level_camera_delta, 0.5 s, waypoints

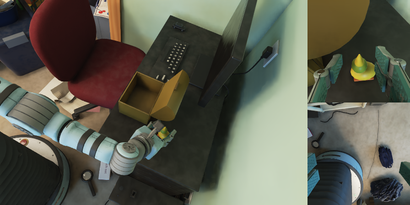R -268 726 -257, 0 100 0, -39 0 -92, 120. L 117 628 233, 54 62 57, 72 0 -69, 52. Camera 1411, 11 87 47, 99 -13 0

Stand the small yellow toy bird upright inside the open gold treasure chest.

R500500500 L500500499499500501462
